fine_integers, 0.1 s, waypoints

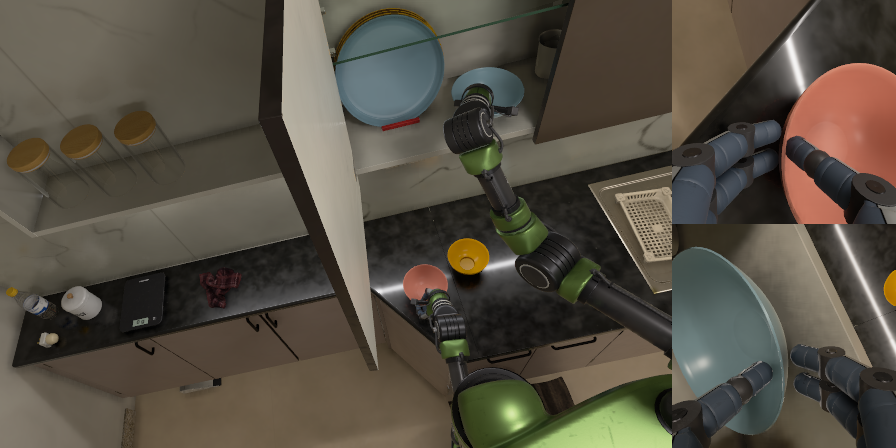R 736 57 665, 52 -27 -81, -74 33 -58, 14, tips 0 -17 145, 12 13 146, -12 14 146. L 534 250 62, 40 30 -87, 90 -33 30, 3, tips 0 9 146, 12 -11 147, -12 -11 147. Base. Camera -32 356 1474, 56 8 -83, -12 -98 -18
73554,5725,66474,-14784,22984,-7659,1364,0,-1708,14529,1151,1333,14597,-1151,1398,14646,53428,24972,6163,-24254,-18131,-8141,296,0,936,14596,1151,-1078,14675,-1152,-1061,14675,0,0,0

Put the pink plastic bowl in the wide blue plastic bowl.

73536,5708,66543,-14719,22913,-7817,1521,0,-1655,14488,1151,1474,14620,-1151,1597,14662,53398,24967,6257,-24254,-18132,-8136,0,0,453,14512,1152,-577,14675,-1152,-564,14676,21,-45,-2
